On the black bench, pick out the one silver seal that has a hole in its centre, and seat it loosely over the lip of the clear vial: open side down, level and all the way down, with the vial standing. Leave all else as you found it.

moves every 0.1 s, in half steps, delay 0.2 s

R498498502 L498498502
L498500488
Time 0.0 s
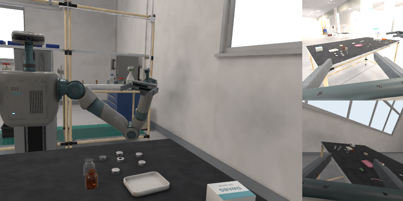C509 R345526398597507477478489403128e230579451 L482528510473507404404488526128e474601596

L498500470500500500460
L498504440500500500460
L499506415500500500460
L498508395500500500460
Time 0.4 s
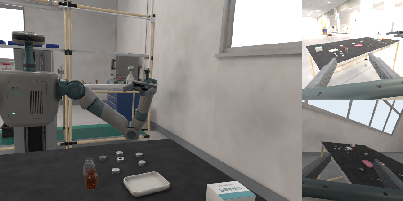C509 R345526398597507477478489403128e230579451 L482529507473507404404488526088e474601595

L500508381500500500473
L499510373504500497500
L501514369509502493500
L499516369519506487500
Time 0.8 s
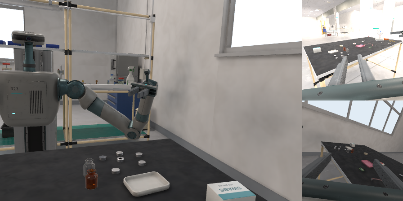C509 R345526398597507477478489403128e230579451 L482530489473508404404487526031e477599590

L497518369526510482500e564394449
L498518379530512482500e563384443
L500518393528510482500e550394437
L502516407526508484500e537410429
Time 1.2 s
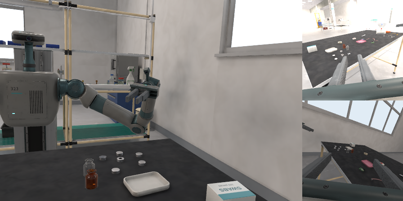C509 R345526398597507477478489403128e230579451 L482533466469520407405491530031e486586583

L503514413526508484500e522434408
L501514413526508484500e509452382
L500514409526510484500e498460365
L499516401528510482500e489454352
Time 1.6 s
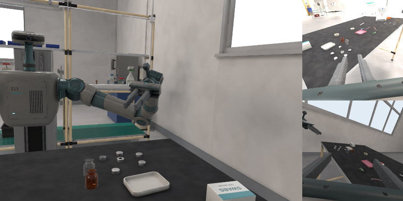C509 R345526398597507477478489403128e230578451 L482537449466538414406495535031e493570571

L500516391530512482500
L499516383534512479500
L498518377535512477500
L498524381535514477500
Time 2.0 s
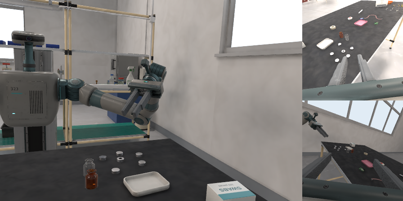C509 R346526398597507477478489403128e230579451 L482540432465555424409497541031e492563547

L498532391537514477500
L500540409537514477500
L500544427535512477500
L501540449531510478500
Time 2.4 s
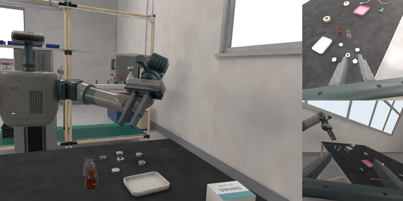C509 R345526398597507477478489403128e230578451 L482546412466573441413499549031e483547520

L501532466526508482500
L502518482517506488500
L499508492
R500498502 L500502500503500496500
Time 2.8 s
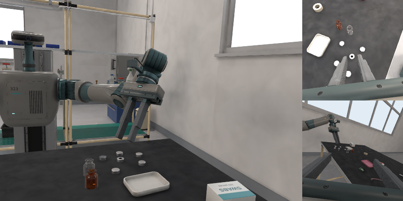C509 R345526398597507477478489403128e230578451 L482553403472586457416499554031e471532503

hold
hold
hold
hold
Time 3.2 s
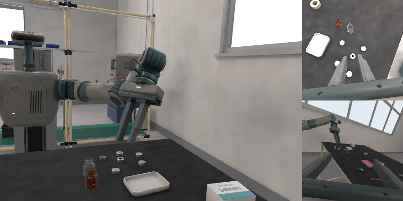C509 R345526398597507477478489403128e230579451 L483553402473588460416500555031e468529500

hold
L497496504
hold
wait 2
L494508497
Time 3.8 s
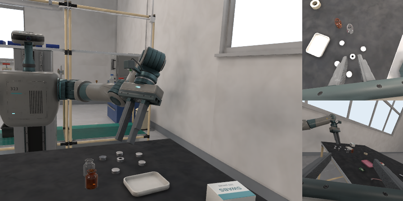C509 R345526398597507477478489403128e230579451 L482553402474588460416500555031e468529500

L490518489
L488530483
L488532483
L490532485
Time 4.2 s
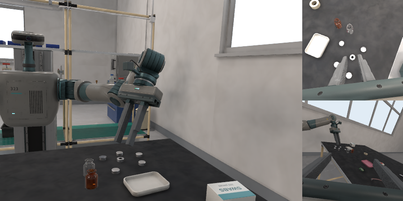C509 R345526398597507477478489403128e230579451 L481555401474588460416500555031e468530500

L492528489
L493526495
L496522497
L496516499
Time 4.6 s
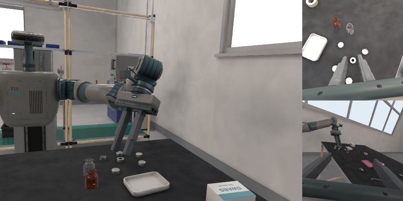C509 R345526398597507477478489403128e230579451 L480561398474588460416500555031e466532498

L498510500
L496506503
hold
hold
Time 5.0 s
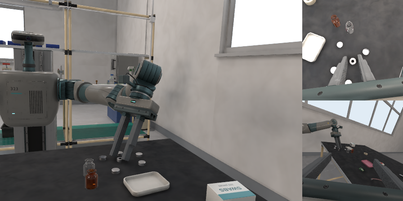C509 R345526398597507477478489403128e230578451 L479564397474588460416500555031e466535498

hold
L500498502
L500498502500500500497
hold
L500498502500500500497
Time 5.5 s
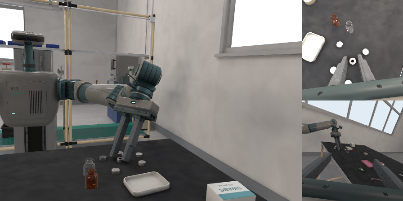C509 R345526398597507477478489403128e230579451 L479564397474588460416500555030e467535498

hold
L500498502498500500497
hold
L498498502500500500497
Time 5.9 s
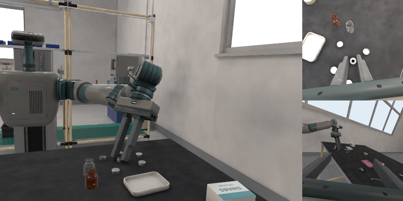C509 R345526398597507477478489403128e230579451 L480564397473588460416500555022e466535498

hold
hold
hold
hold
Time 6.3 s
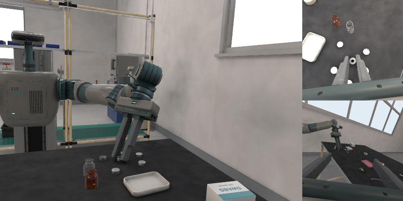C509 R345526398597507477478489403128e230579451 L480564397473588460416500555021e466535498

L498486502498492498500
L498474500498484498500
L500460498499472496500
L497450494499464496500
L490438489499458494500
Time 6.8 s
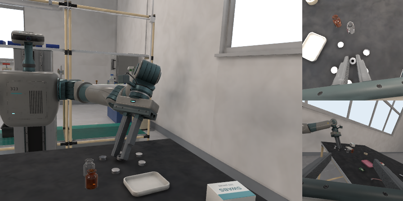C509 R345526398597507477478489403128e230579451 L480563397476587458414501551021e467535499

L480434485499456494500e486484488
L464446474499456494500e475488477
L451468466499456494500e467494466
L444490461499456494500e463502463
